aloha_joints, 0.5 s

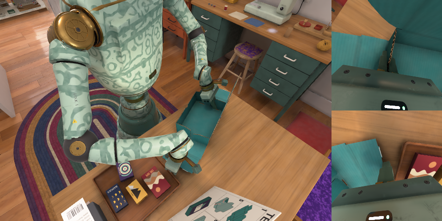R joints 40 44 -59 95 82 -98 71, 425 -267 23, 0 0 -100, 2 -100 0, 0. L joints 32 30 -66 103 35 -88 92, 446 127 18, 51 0 -86, 0 -100 0, 2. Torso joints 391. Base. Camera 523 -515 746, -31 52 -79, 86 51 0
[0.567, 0.521, -1.157, 1.792, 0.617, -1.537, 1.612, 0.02, 0.695, 0.768, -1.028, 1.653, 1.439, -1.713, 1.244, 0.00, 0.391, 0.000, 0.000, 0.000]

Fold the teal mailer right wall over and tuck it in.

[0.558, 0.523, -1.168, 1.776, 0.580, -1.501, 1.613, 0.00, 0.762, 0.762, -1.046, 1.752, 1.535, -1.832, 1.386, 0.00, 0.391, 0.000, 0.000, 0.000]
